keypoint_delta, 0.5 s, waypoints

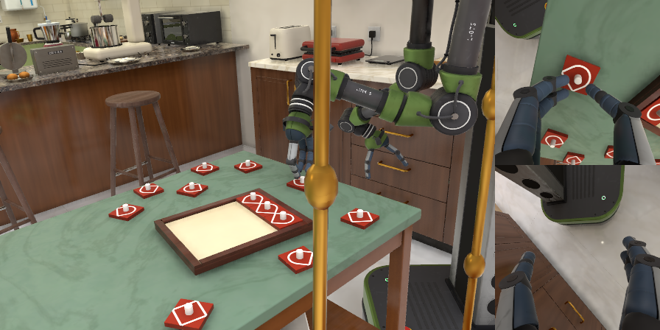R 490 682 1607, 26 90 -35, -96 28 -1, 126, tips 0 -75 146, 12 74 147, -12 74 147. L 106 440 1065, 0 100 0, -52 0 -86, 24, tips 0 21 145, 12 -20 147, -12 -20 146. Base. Camera 1293, -3 36 93, 100 7 0

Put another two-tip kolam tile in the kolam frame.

R500500500 L500517499510500517490500484t500490500i500511500m500510500 B500500500
